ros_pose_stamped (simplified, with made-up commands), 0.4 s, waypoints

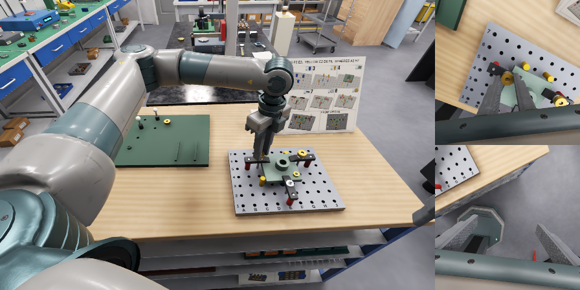R 453 -263 223, 0 0 -100, 0 -100 0, 128. L 569 143 100, 0 -1 -100, 93 -37 0, 26. Base. Head 31 45. Camera 125 39 574, 61 37 -71, 51 -86 0
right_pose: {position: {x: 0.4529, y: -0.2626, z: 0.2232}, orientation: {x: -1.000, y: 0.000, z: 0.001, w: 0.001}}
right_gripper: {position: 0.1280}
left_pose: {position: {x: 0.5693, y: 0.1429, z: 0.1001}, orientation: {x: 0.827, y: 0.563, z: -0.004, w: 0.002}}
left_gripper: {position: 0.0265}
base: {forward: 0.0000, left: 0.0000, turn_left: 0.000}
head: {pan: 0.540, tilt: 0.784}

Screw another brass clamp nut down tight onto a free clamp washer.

right_pose: {position: {x: 0.4533, y: -0.2619, z: 0.2232}, orientation: {x: -1.000, y: 0.000, z: 0.001, w: 0.000}}
left_pose: {position: {x: 0.5709, y: 0.1478, z: 0.0983}, orientation: {x: 0.998, y: 0.058, z: -0.002, w: 0.000}}
left_gripper: {position: 0.0000}
base: {forward: 0.0002, left: 0.0000, turn_left: 0.000}
